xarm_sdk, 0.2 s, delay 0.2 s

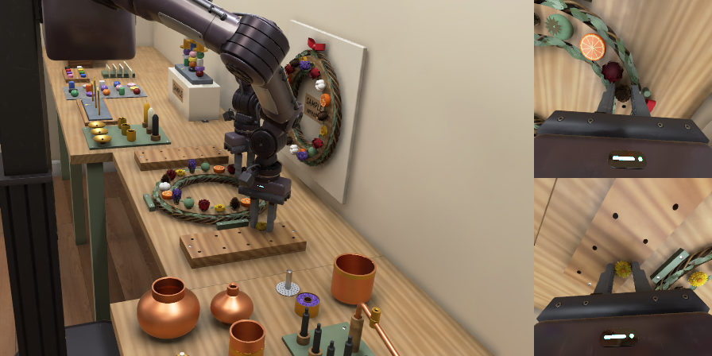R 389 -236 41, 0 0 -100, -69 72 0, 30. L 450 63 39, 0 0 -100, 98 19 0, 26. Base. Camera -73 -1307 664, 37 84 -40, 93 -37 7
right.set_servo_cartesian([388.6, -236.2, 40.8, -180.0, 0.1, -136.4])
right.set_gripper_position(231)
left.set_servo_cartesian([449.6, 62.9, 38.6, 179.8, 0.1, 101.0])
left.set_gripper_position(198)
base.move(0.0, 0.0, 0.0)

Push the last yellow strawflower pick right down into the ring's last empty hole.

right.set_servo_cartesian([389.5, -236.0, 45.6, -180.0, 0.1, -136.3])
right.set_gripper_position(0)
left.set_servo_cartesian([449.6, 63.7, 36.8, 179.9, 0.0, 101.0])
left.set_gripper_position(290)
base.move(0.0, 0.1, 0.0)
